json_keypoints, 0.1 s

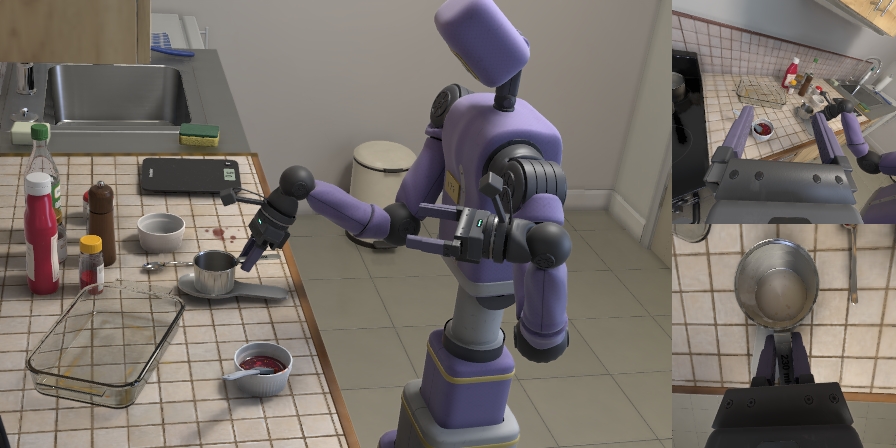R 444 -93 975, 48 3 -87, 7 -100 0, 17. L 278 308 1256, 85 -52 -7, -50 -84 19, 68. Camera 768 1465 1897, -27 -85 -46, -96 25 9
{"right": {"points": [385.9, -96.8, 1079.5, 442.7, -74.6, 974.5, 445.4, -111.5, 974.7]}, "left": {"points": [175.5, 370.4, 1264.9, 255.4, 270.6, 1264.5, 299.6, 344.9, 1248.2]}}

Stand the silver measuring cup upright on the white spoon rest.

{"right": {"points": [385.3, -97.2, 1077.8, 442.8, -83.0, 972.9, 444.3, -103.8, 972.9]}, "left": {"points": [175.5, 370.2, 1264.9, 255.4, 270.4, 1264.5, 299.7, 344.7, 1248.3]}}
